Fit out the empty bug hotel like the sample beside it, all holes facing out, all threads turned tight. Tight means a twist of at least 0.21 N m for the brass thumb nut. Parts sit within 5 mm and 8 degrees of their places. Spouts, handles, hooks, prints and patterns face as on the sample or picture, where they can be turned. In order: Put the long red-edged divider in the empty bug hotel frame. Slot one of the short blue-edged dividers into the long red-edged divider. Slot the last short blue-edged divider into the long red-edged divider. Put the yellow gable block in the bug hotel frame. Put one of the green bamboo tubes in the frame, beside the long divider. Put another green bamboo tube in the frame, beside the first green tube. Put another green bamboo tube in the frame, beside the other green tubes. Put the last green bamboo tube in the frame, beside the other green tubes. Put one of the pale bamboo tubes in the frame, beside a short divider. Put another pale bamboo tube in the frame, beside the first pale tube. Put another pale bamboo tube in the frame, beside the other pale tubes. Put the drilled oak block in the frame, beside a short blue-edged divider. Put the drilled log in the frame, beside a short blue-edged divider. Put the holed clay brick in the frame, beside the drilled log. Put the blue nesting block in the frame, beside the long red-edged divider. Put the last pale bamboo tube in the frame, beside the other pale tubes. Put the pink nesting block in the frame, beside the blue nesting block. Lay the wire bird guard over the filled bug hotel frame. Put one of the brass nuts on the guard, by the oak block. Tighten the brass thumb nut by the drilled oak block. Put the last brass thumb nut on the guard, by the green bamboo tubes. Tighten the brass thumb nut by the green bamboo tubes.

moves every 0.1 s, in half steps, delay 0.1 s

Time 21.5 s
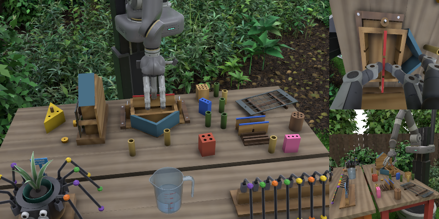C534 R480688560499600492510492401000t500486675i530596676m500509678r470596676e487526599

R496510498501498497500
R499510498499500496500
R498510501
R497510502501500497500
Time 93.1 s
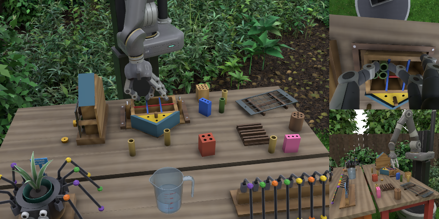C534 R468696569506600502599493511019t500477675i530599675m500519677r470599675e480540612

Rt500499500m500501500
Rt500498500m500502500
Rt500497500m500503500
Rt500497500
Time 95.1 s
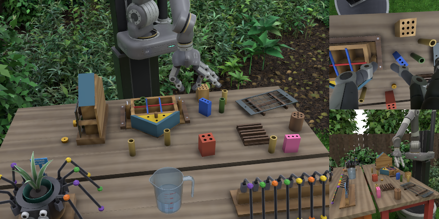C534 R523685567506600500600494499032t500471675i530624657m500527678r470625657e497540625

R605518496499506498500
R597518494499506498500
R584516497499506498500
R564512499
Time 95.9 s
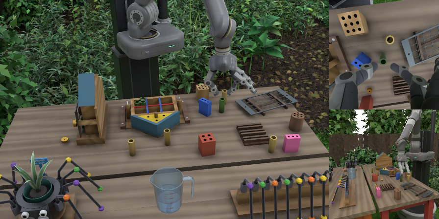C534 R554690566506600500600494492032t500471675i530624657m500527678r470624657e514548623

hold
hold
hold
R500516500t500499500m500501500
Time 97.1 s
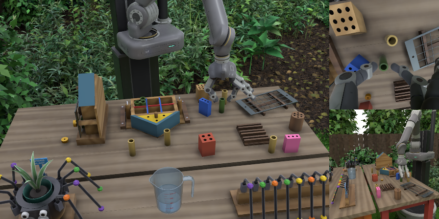C534 R554698566507600499600493493034t500471675i530624657m500528678r470624657e518551619

hold
R500500500t500503500m500496500
R500502500t500504500m500495500
Rm500495500
Rt500504500m500495500
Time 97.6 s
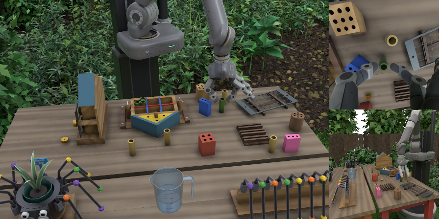C534 R554699566507600499599493493028t500473675i530624657m500524678r470624657e518551619

Rt500504500m500495500
R500498500t500504501m500495500
R497482499502500499500t500499500m500499499
R493464500t500503499i500499501m500494498r500498502
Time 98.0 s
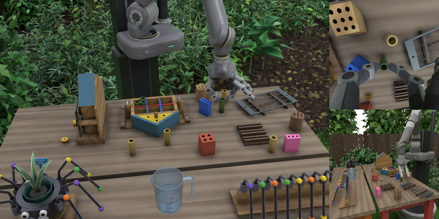C534 R554698566507600499599493493021t500476676i530624657m500520679r470624657e517550619

R481446500500496500500t500507497i500493506m500488495r500493506
R472434501500492500500t500509497m500486495
R463432503500488500500t500509497i500492506r500492506
R452438500500486500500t500509497i500492506r500492506
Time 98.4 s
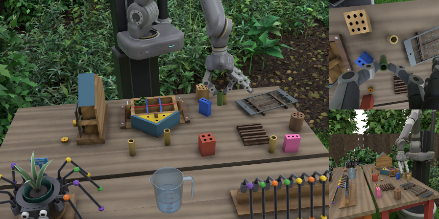C534 R549685567508600500600492497019t500476675i530618662m500518677r470618662e506543625

R439454502501482502500i500492506r500492506
R427468502501478502500i500492505r500492505
R415476501501474502500i500492505r500492505
R403480502501472502500i500492505r500492505
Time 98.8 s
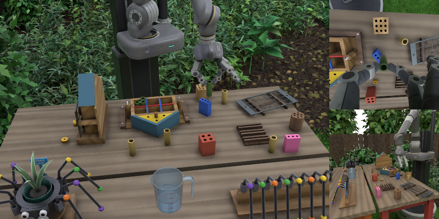C534 R534676567508600501599492512019t500477675i530608670m500519677r470608670e492537628

R401482503500470500500i500492505r500492505
R401482503500470500500
R401488503501472502500
R403496502499472503500
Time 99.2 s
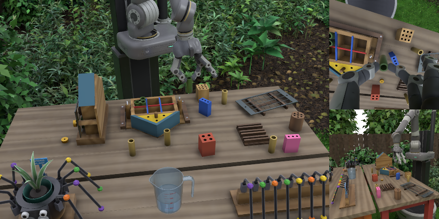C534 R512671568508600502593492535019t500477675i530600675m500519677r470600675e479534633

R402504500499470503500
R401508503501470502500
R398510502501470502500
R400510501499470503500
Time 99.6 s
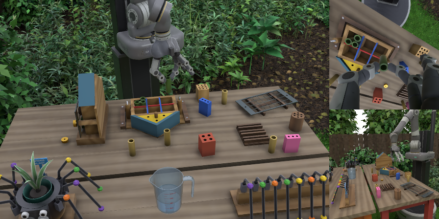C534 R490672568507600504583492555019t500477675i530599675m500519677r470599675e473534635

R401510503499472503500
R403512502499472503500
R422512501501476502500
R443512501501484502500
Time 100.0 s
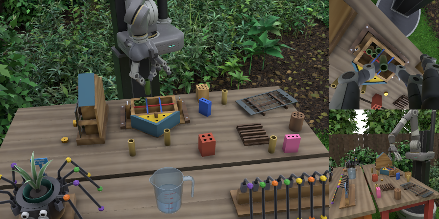C534 R469675569506600505569492572019t500477675i530599675m500519677r470599675e471534633

R461516499499490503500
R475516498499494503500e516504477
R487510499
hold
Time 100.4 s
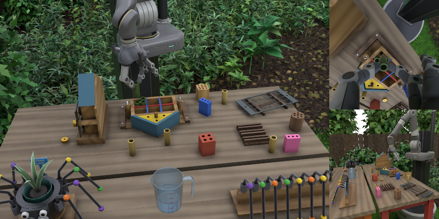C534 R461678569505600506563492577019t500477675i530599675m500519677r470599675e473535628

hold
R500500500
R500502500498498501500
R501504502497498502500
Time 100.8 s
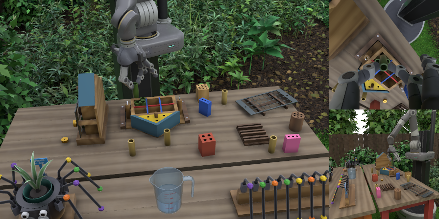C534 R461678569504600505563493577019t500477675i530599675m500519677r470599675e473535629

R501506502495498503500
R501508502
R500510500498500501500
R499510498
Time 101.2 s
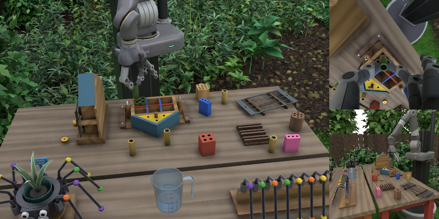C534 R461680569503600503562496578019t500477675i530599675m500519677r470599675e473535629

R501510497
R505510497
R503510498
R500510500
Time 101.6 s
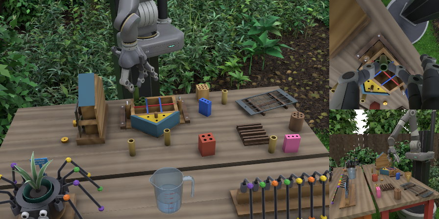C534 R462682569503600503562496578019t500477675i530599675m500519677r470599675e475535626

R500510500
R500510500
R500510500
R500510500
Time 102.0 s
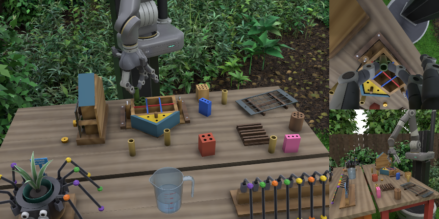C534 R462684569503600503562496578019t500477675i530599675m500519677r470599675e476536623

R500512500
R500512500
R498510501
R498510501
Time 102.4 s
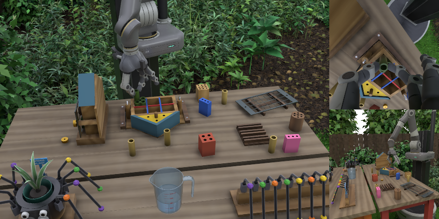C534 R462687569503600503562496578019t500477675i530599675m500519677r470599675e478537620

R500510500
R501510502
R500510500
R500512500
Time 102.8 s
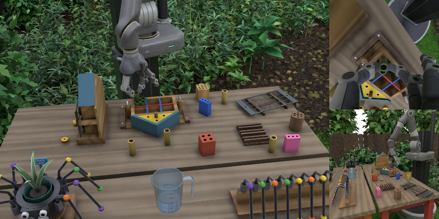C534 R461689569503600503562496578019t500477675i530599675m500519677r470599675e477538618

R500512500
R498510501
R498510501
R498510501
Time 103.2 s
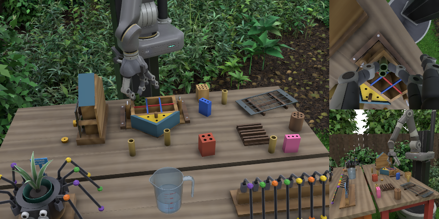C534 R461692569502600503562496578019t500477675i530599675m500519677r470599675e476538615

R500508500
hold
hold
Rt500510496m500488496r500500499
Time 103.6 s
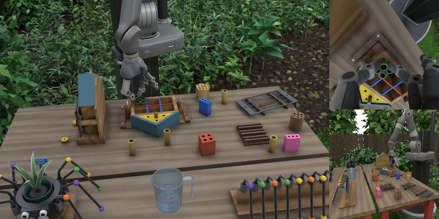C534 R461693569503600503562496578019t500477675i530599675m500519677r470599675e476539614

hold
Rt500505498m500494498r500501500e491498501
R500498500t500499501m500499500r500501500
R500490500t500498501m500501500
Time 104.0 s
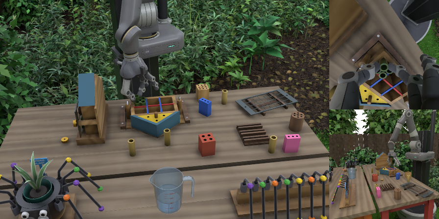C534 R461693569503600503563496578019t500477675i530599675m500520678r470600674e475539614

R501476502t500497500m500502499e487490528
R506470501t500496499m500503499
R509472503t500491500i500507496m500509500r500507496
R523478502t500491500i500514491m500511500r500515491
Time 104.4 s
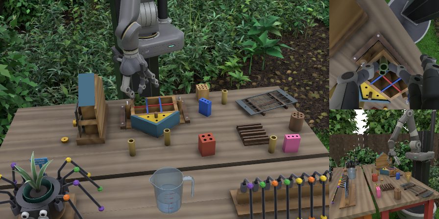C534 R462688569503600502562497578026t500473675i530599675m500522677r470600675e473536621

R537484505i500514491m500509501r500519487
R558492508502502499500t500496500i500514490r500515488
R581498511i500513490r500509492
R595502514i500510492m500501500r500508493
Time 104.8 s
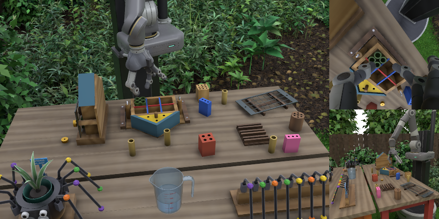C534 R472685570503600503563496577044t500465675i530616664m500532678r470616664e475535625

R599502516502502499500
R598500515r500507494
R600500513i500501499r500503497
R598502515501502497500r500505496
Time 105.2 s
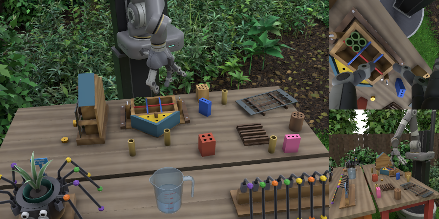C534 R494685574502600504564496577045t500465675i530624658m500533678r470621661e480536626

R598502515r500505496
R598504515r500505496
R598506515
R598508515501502497500
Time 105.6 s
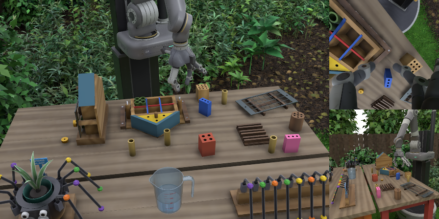C534 R517686577503600504565495576045t500465675i530624657m500533678r470624657e488537625

R598508515r500501499
R597508513503502498500e551516490
R597510513
R593510513501500497500
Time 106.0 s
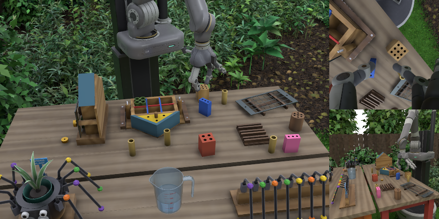C534 R539688580503600505566494575045t500465675i530624657m500533678r470623658e499541622

R584508512
R570504512501502497500
R552504506
R531502504
